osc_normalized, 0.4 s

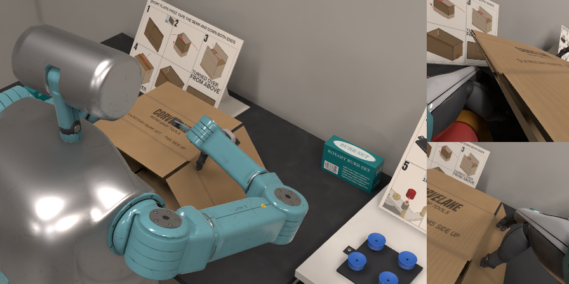R 499 97 918, -2 34 -94, 100 3 -2, 80, tips 15 0 125, 21 94 125, 4 95 125. L 460 368 827, -4 -83 -55, -100 0 6, 52, tips 15 -13 124, 22 -81 126, 5 -80 125. Base. Camera -334 -808 1984, 52 57 -64, 73 -68 0

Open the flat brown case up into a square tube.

[-0.008, 0.060, -0.038, -0.005, 0.003, 0.000, -0.69, 0.000, 0.000, 0.000, -0.003, 0.011, -0.001, 0.000, 0.000, 0.000, -0.003, 0.045, 0.012, -0.040, -0.010, 0.005, -0.08, 0.000, 0.000, 0.000, 0.000, 0.000, 0.000, 0.000, 0.000, 0.000, 0.000, 0.000, 0.000]
